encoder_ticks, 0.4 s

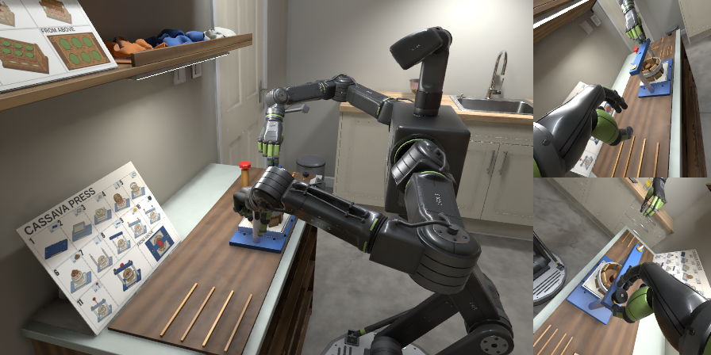R joints 104 44 -101 94 128 -63 -52, 460 -110 220, 0 0 -100, -8 100 0, 36, tips 15 21 124, 24 72 125, 6 72 125, -10 40 66, -22 39 59. L joints 122 95 -114 113 124 -58 -44, 391 333 238, 15 -21 -97, -56 79 -26, 35, tips 15 -22 124, 24 -72 125, 6 -72 125, -10 -40 66, -21 -39 60. Torso joints 431. Base. Camera 164 1076 699, 24 -88 -40, -96 -27 0
3229,2545,898,3123,3506,1335,1452,36,15,21,124,24,72,125,6,72,125,-10,40,66,-22,39,59,3438,3135,753,3336,3462,1391,1548,35,15,-22,124,24,-72,125,6,-72,125,-10,-40,66,-21,-39,60,431,0,0,2048

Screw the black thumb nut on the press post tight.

3167,2352,958,2864,3567,933,900,36,15,21,124,24,72,125,6,72,125,-10,40,66,-21,39,59,3437,3136,751,3337,3461,1393,1546,36,15,-21,125,24,-73,126,6,-72,125,-10,-40,66,-21,-39,59,433,0,0,2048
